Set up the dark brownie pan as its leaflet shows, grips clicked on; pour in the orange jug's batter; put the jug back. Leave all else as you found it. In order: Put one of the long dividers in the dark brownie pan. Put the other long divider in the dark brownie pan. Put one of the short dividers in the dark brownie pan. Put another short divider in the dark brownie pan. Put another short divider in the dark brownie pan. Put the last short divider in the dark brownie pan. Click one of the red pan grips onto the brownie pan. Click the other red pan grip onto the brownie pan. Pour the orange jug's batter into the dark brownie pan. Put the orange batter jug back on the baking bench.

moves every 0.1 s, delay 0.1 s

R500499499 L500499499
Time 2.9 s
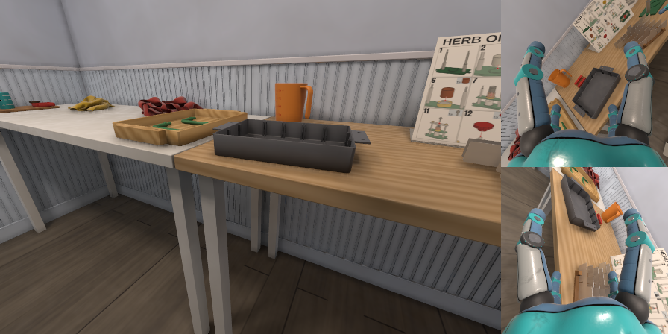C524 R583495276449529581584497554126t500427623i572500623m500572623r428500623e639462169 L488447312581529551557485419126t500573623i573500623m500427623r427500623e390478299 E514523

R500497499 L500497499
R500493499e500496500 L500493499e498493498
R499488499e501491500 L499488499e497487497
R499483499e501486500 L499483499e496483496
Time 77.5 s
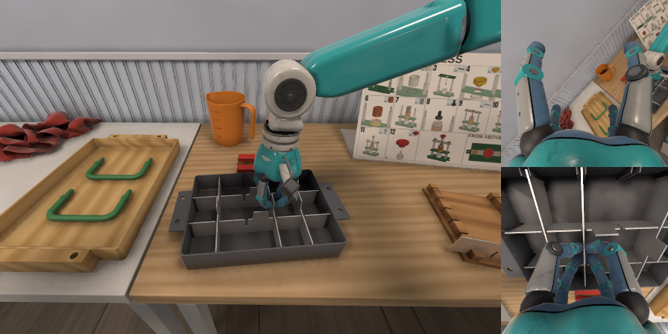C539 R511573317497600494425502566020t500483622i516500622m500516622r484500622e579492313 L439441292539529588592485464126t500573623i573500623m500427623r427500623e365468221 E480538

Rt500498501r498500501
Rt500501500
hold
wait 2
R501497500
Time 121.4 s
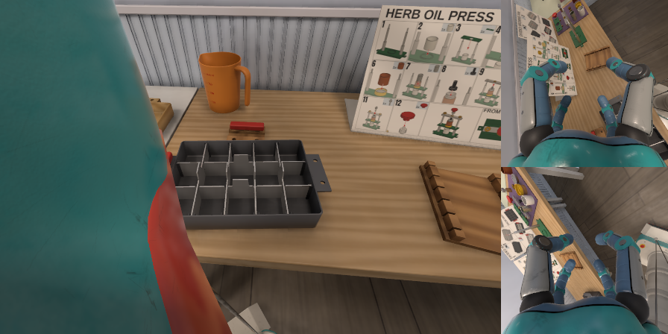C547 R616518180542582538410541513047t500470624i530500624m500530623r470500623e571440099 L535481322577563489507475403069t500545624i537500624m500463624r463500624e431476354 E558546

L480542523498493514500t500488500i495500500m500505500r505500500
L479543523499493514500t500497499i494500498m500506498r506500498
L479542523499493515500t500487496i478500492m500522492r522500492
L479542523499492515500t500496499i498500499m500502499r502500499
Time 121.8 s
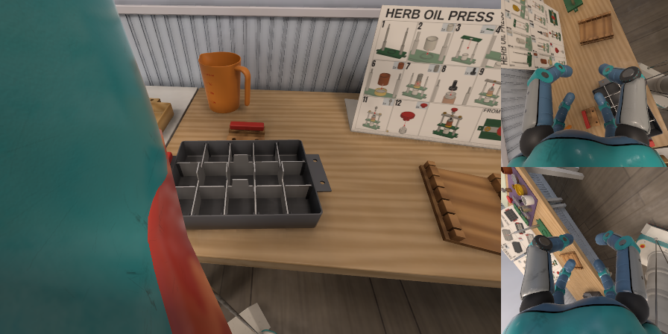C547 R616518180542582538410541513047t500470624i530500624m500530623r470500623e571440099 L526500333562578494522476406051t500535623i529500623m500471623r471500623e423476351 E558546

L480542522500492515500t500487497i487500496m500513496r513500496
L480542522500491515500t500501502i510500504m500490504r490500504
L479542523501491515500i509500503m500491503r491500503
L479542523501491514500
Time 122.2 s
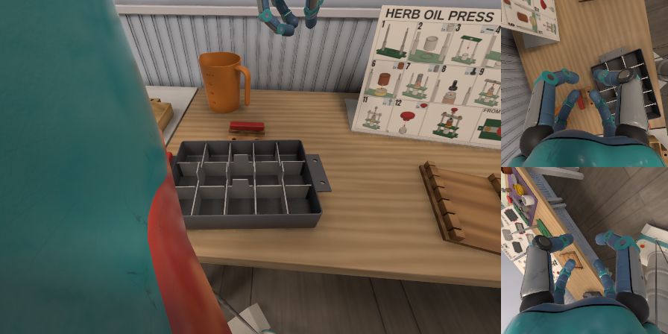C547 R616518180543582538410541513047t500470624i530500624m500530623r470500623e571440099 L518516341546589499536480409032t500526621i520500620m500480620r480500620e421477350 E558546

L479542523501491514500
L479542523501491514500i502500500
L479541524502491514500
L479542524502491514500
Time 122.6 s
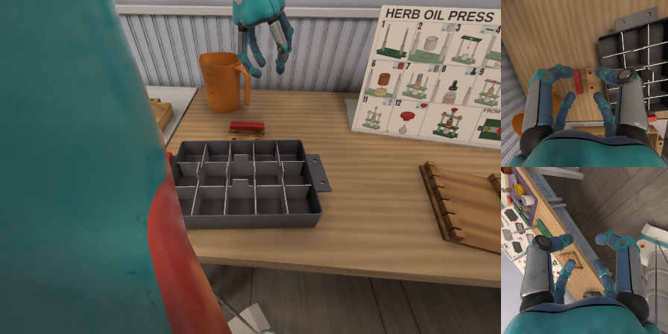C547 R616518180543582538410541514047t500470624i530500624m500530623r470500623e571440099 L508538353524597506553492415047t500530623i530500623m500470623r470500623e422482349 E558546

L480543522503491513500
L481544520503492512500
L486544516502494509500
L491544510501496505500
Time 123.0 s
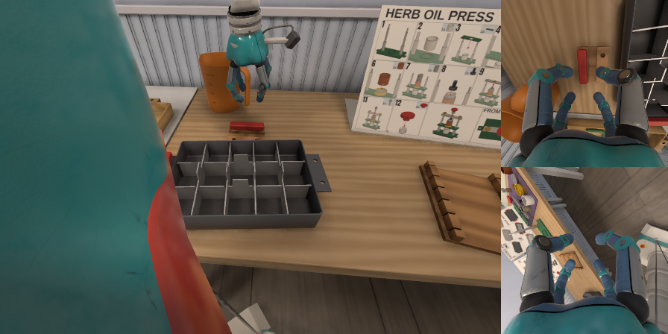C547 R616518180543582538410541514047t500470624i530500624m500530623r470500623e571440099 L499557363504599511563506423047t500530623i530500623m500470623r470500623e426490348 E558546

L495536504501498502500e505523492
L498525501
L499512500
hold
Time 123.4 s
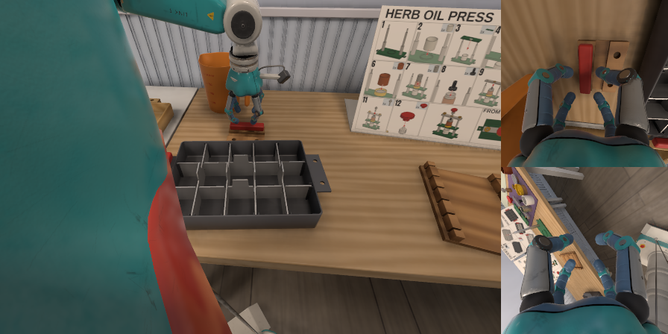C547 R616518180543582538410541514047t500470624i530500624m500530623r470500623e571440099 L498571364501599512565508424047t500530623i530500623m500470623r470500623e428497346 E558546

hold
hold
hold
hold
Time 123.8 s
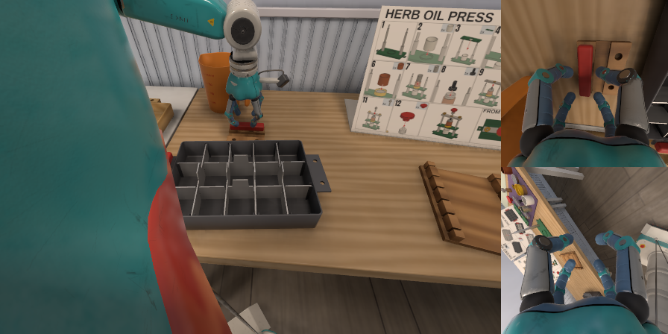C547 R616518180543582538410541514047t500470624i530500624m500530623r470500623e571440099 L497572364501599512565508424047t500530623i530500623m500470623r470500623e428498346 E558546

hold
L500497499
hold
hold
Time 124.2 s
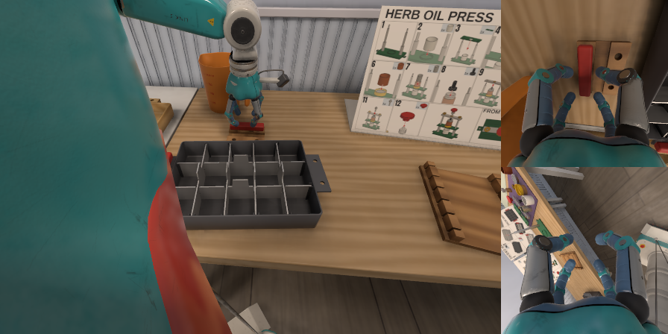C547 R616518180543582538410541513047t500470624i530500624m500530623r470500623e571440099 L497571364501599512565508424047t500530623i530500623m500470623r470500623e428498346 E558546

hold
L502504500
L504509500500501500500
L503511499
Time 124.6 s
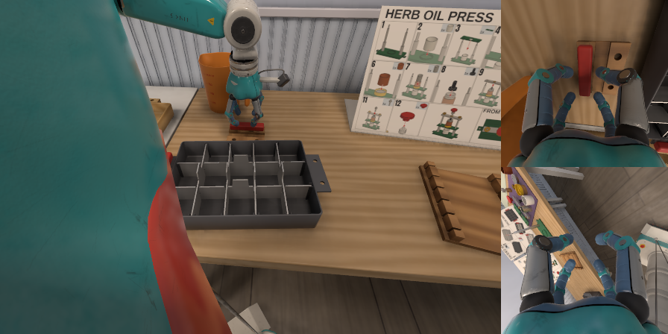C547 R616518180543582538410541514047t500470624i530500624m500530623r470500623e571440099 L498573364501599512565508424047t500530623i530500623m500470623r470500623e429499346 E558546

L500509500
L499505500
hold
hold
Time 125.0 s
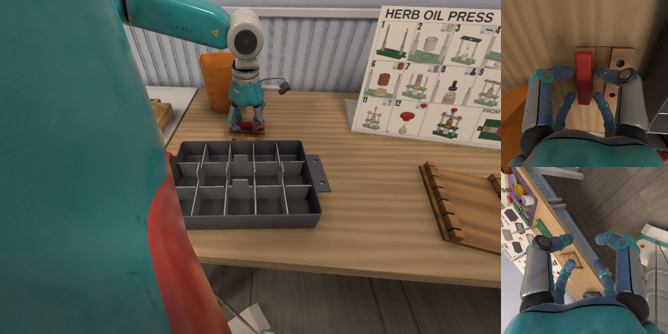C547 R616518180543582538410541514047t500470624i530500624m500530623r470500623e571440099 L499576364501599512564508424047t500530623i530500623m500470623r470500623e430501345 E558546

hold
Lt500495500i495500500m500505500r505500500
hold
Lt500494500i495500500m500506500r505500500
Lt500494500i495500500m500506500r506500500
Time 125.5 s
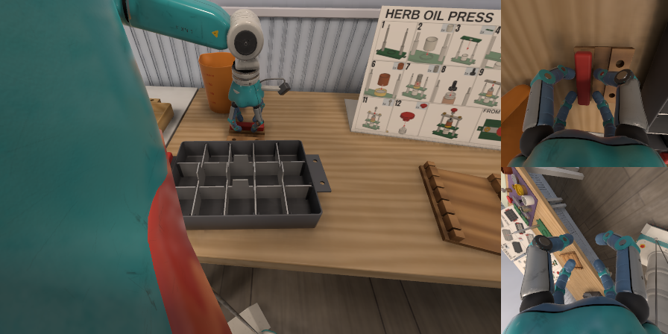C547 R616518180543582538410541514047t500470624i530500624m500530623r470500623e571440099 L499576364501599512564508424038t500525623i526500623m500474623r474500623e429501345 E558546

Lt500495500i495500500m500506500r505500500
Lt500494500i495500500m500506500r506500500
Lt500498499i498500499m500503499r502500499
Lt500486493i481500491m500520490r519500490
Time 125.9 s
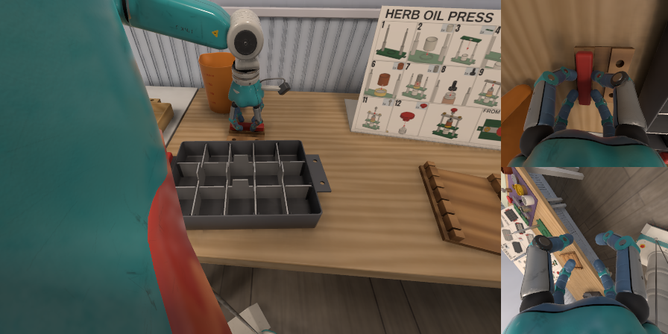C547 R616518180543582538410541514047t500470624i530500624m500530623r470500623e571440099 L499576364501599512564508424032t500522624i524500624m500477624r477500624e429500345 E558546

Lt500475485i466500478m500535476r534500477
Lt500469478i459500467m500542465r541500466
L500494499i461500468m500540467
L500484499t500472480r540500467
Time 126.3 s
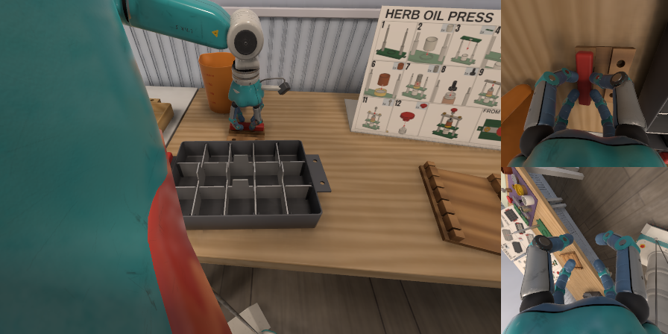C547 R616518180543582538410541514047t500470624i530500624m500530623r470500623e571440099 L499575364501599512564509424026t500519622i521500622m500480623r479500623e429500345 E558546

L500470500
L500458501
L503456497500503500500
L507462490500508500500
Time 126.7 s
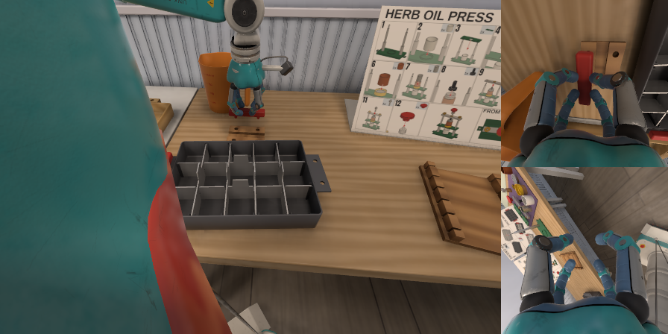C547 R616518180543582538410541514047t500470624i530500624m500530623r470500623e571440099 L499562364501599512564509424026t500519622i521500622m500480623r479500623e428494347 E558546

L511474484500513500500
L514488481500516500500
L515497479499518501500
L516500478499519500500
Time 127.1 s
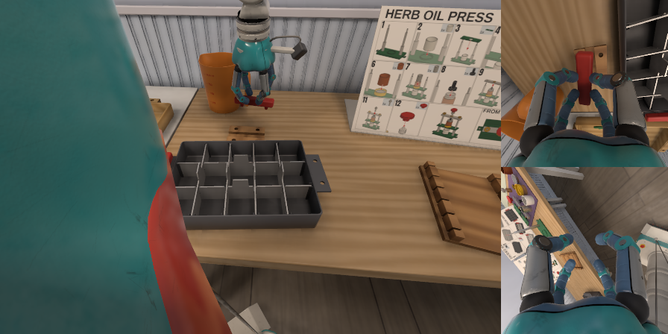C547 R616518180543582538410541514047t500470624i530500624m500530623r470500623e571440099 L504554357504599512547509412026t500519622i521500622m500480623r479500623e429489350 E558546

L516500478500519500500
L515500479500518500500
L515500479500518500500e513511499
L515499479500518500500
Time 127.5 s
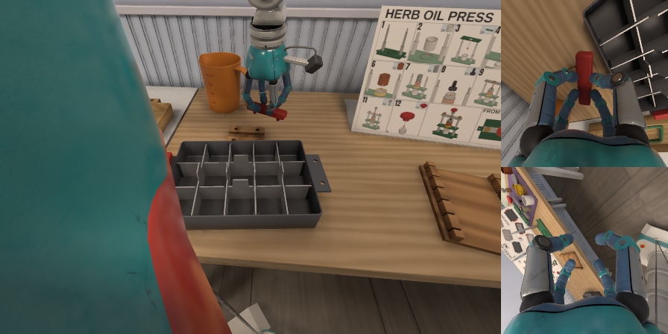C547 R616518180543582538410541514047t500470624i530500624m500530623r470500623e571440099 L511554347507599510518509402026t500519622i521500622m500480623r479500623e436494350 E558546

L515500478499518500500
L516499478499518499500
L516500478500519499500
L516500479500519500500
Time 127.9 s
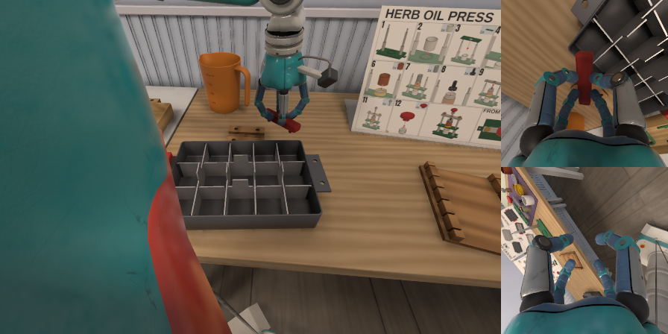C547 R616518180543582538410541514047t500470624i530500624m500530623r470500623e571440099 L518555338510599508491509401026t500519622i521500622m500480623r479500623e442497350 E558546

L515500479500518500500
L515499479500518500500
L515499478500518500500
L516499478500518500500
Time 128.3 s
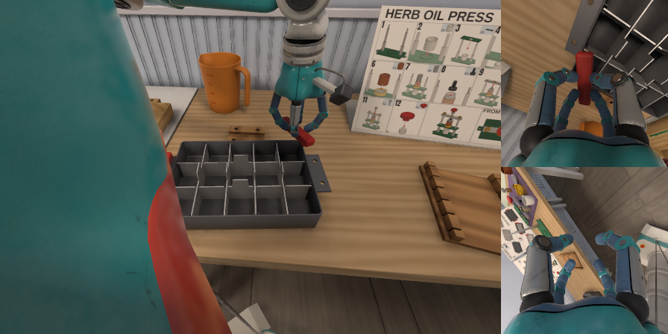C547 R616518180543582538410541514047t500470624i530500624m500530623r470500623e571440099 L525555329511599505464509407026t500519622i521500622m500480623r479500623e450499350 E558546

L516500478499518500500
L515500479499518500500
L514503480500518499500
L514508480500517499500
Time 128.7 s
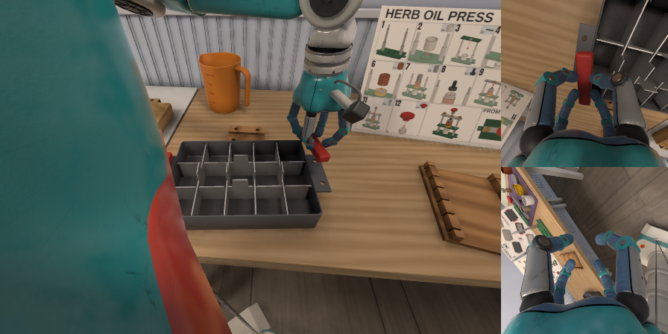C547 R616518180543582538410541514047t500470624i530500624m500530623r470500623e571440099 L532556319512599502441509420026t500519622i521500622m500480623r479500623e459501348 E558546

L511513484500513500500
L506517492500507500500e506512493
L501515498
hold
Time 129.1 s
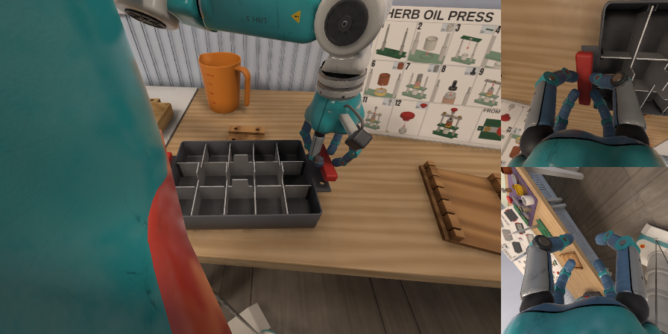C547 R616518180542582538410541513047t500470624i530500624m500530623r470500623e571440099 L535562315512599500431509428026t500519622i521500622m500480623r479500623e462505346 E558546

L499500500
hold
hold
hold
